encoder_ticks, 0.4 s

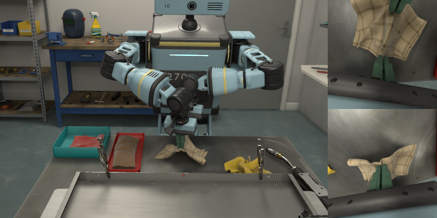R joints 114 12 -107 77 -69 79 73, 490 -32 71, -25 5 -97, -23 -97 1, 2. L joints 109 14 -99 113 -104 82 -93, 383 -5 72, 12 -3 -99, -24 -97 0, 3. Torso joints 448. Base. Camera 1623 -62 659, -93 -3 -36, -4 100 1
3351,2188,830,2922,1264,2946,2880,2,3290,2211,920,3339,870,2976,987,3,448,0,0,2048

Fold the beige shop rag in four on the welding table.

3391,2198,856,2936,1288,2991,2870,0,3332,2205,967,3348,929,3015,1011,5,448,0,0,2048
